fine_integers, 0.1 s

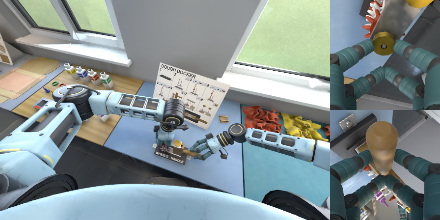R 288 -135 100, -27 78 -57, -74 21 64, 19, tips 18 -20 131, 19 16 131, -19 6 130, -19 -5 131. L 317 34 181, -4 21 -98, -98 -19 0, 19, tips 19 16 130, 19 -19 131, -19 -5 126, -19 5 126. Base. Camera 125 3 704, 56 4 -83, 6 -100 0
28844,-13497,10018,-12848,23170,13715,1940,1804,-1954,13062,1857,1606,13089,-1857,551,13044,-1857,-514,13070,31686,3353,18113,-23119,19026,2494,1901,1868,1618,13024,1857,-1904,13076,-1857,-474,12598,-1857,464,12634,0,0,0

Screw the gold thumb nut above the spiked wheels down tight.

28831,-13495,10013,-12863,23159,13698,441,1790,-762,12665,1957,-396,12189,-1857,-1199,12132,-1857,1279,12072,31848,3326,18183,-22085,20121,2414,459,1894,-1636,11150,1857,2697,9675,-1857,2489,10236,-1857,-2626,10135,-2,1,-1
